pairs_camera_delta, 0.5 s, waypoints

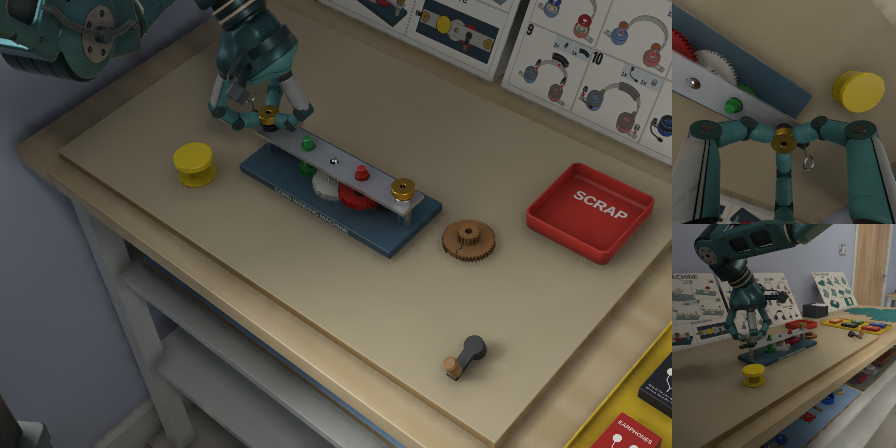R -82 -129 1264, 10 68 73, -77 -41 49, 21, tips 0 -20 135, 17 10 134, -15 9 134. Base. Camera 894, -9 -68 -72

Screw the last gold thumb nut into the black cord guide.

position x=-1 y=-1 z=+0 rotation rx=+3.4 ry=+25.2 rz=+26.8 grip=-15 thumb thumb_x=+0 thumb_y=+7 thumb_z=-3 index index_x=-9 index_y=-5 index_z=-5 middle middle_x=+8 middle_y=-5 middle_z=-5 | base forward=+0 left=+0 turn_left=+0.0
